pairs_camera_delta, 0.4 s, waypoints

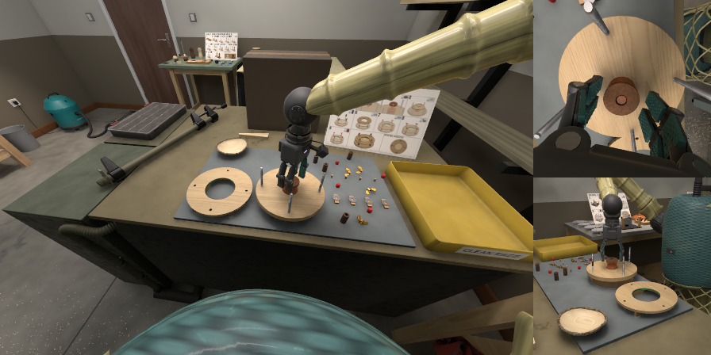R 82 3 576, -1 72 69, -61 55 -57, 68. Camera 517, 0 -73 -69

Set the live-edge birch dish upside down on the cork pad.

position x=-4 y=-22 z=-15 rotation rx=-1.7 ry=+3.0 rz=+5.2 grip=-3
